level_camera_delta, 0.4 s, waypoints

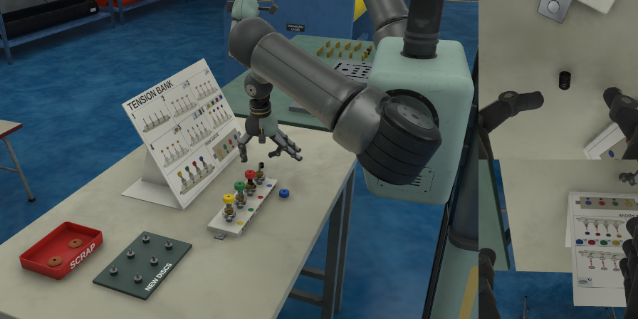R 17 398 1494, 0 100 0, -30 0 -95, 126, tips 0 -75 145, 23 74 147, 0 74 147, -23 74 147. L 64 669 1304, 8 99 13, -99 6 10, 60, tips 0 57 145, 23 -102 130, 0 -21 131, -23 -99 132. Base. Camera 701, 0 46 89, 100 1 0

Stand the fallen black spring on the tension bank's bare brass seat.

R500500500500500500500 L500500500500500500489t500490499i500499499m500500500r500497497 B500500500
